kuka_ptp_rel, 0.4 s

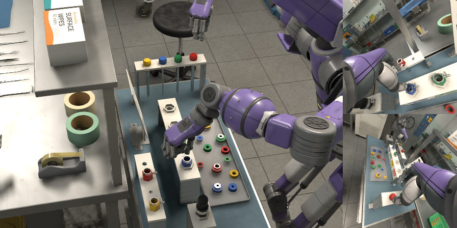R joints 132 87 -83 118 118 -79 -21, 374 -287 274, 0 0 -100, 56 83 0, 40, tips 15 19 125, 24 74 125, 6 74 125, -10 40 66. L joints 134 44 -111 109 66 -71 80, 549 154 173, -1 0 -100, -99 -15 1, 25, tips 15 -19 124, 15 -74 126, 7 -44 74, -10 -40 66. Torso joints 463. Base. Camera 773 1155 1268, -15 -72 -68, -98 19 1

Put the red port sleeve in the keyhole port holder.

R: PTP_REL {A1 -0.04, A2 0.06, A3 -0.03, A4 0.05, A5 -0.01, A6 0.03, A7 -0.03}
R: GRIP(39.5)
L: PTP_REL {A1 -7.32, A2 1.17, A3 4.57, A4 -18.17, A5 22.65, A6 18.81, A7 -57.65}
L: GRIP(24.3)
L: SET_middle({middle_x 0.0, middle_y 0.1, middle_z 1.2})
